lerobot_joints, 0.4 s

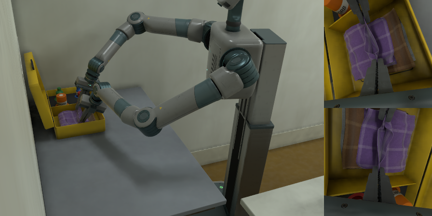R joints 92 34 -124 81 -104 37 -46, 785 -246 63, 42 11 -90, 87 23 44, 3. L joints 58 5 -68 72 -139 64 152, 752 -124 59, 43 -35 -83, -90 -10 -42, 3. Torso joints 763. Base. Camera 572 1495 1045, -12 -86 -49, -99 12 4
{"right_j1.pos": 91.9, "right_j2.pos": 33.5, "right_j3.pos": -123.6, "right_j4.pos": 80.8, "right_j5.pos": -103.8, "right_j6.pos": 37.0, "right_j7.pos": -45.6, "right_grip.pos": 2, "left_j1.pos": 57.9, "left_j2.pos": 4.5, "left_j3.pos": -67.6, "left_j4.pos": 72.1, "left_j5.pos": -138.7, "left_j6.pos": 64.5, "left_j7.pos": 152.2, "left_grip.pos": 2, "t1.pos": 763.5, "forward.pos": 0.0, "left.pos": 0.0, "turn_left.pos": 0.0}

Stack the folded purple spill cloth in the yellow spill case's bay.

{"right_j1.pos": 90.2, "right_j2.pos": 36.2, "right_j3.pos": -124.2, "right_j4.pos": 86.0, "right_j5.pos": -114.2, "right_j6.pos": 35.5, "right_j7.pos": -36.8, "right_grip.pos": 3, "left_j1.pos": 55.3, "left_j2.pos": 4.6, "left_j3.pos": -69.4, "left_j4.pos": 75.4, "left_j5.pos": -143.7, "left_j6.pos": 65.3, "left_j7.pos": 156.1, "left_grip.pos": 3, "t1.pos": 763.3, "forward.pos": 0.0, "left.pos": 0.0, "turn_left.pos": 0.0}
